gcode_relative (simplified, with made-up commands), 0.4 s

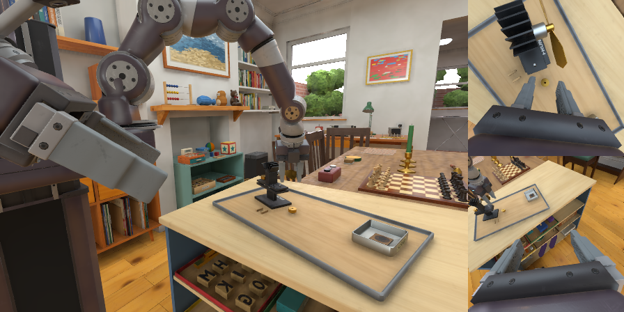R 372 53 277, 36 70 -62, 88 -47 -3, 94. L 268 582 125, -16 27 -95, 82 57 2, 42. Base. Camera 586 -56 326, -65 74 -18, 76 65 -3

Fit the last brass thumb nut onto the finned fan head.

T2 G91 G1 X12.6 Y-5.4 Z-53.0 A1.5 B2.9 C-1.6 S42.4
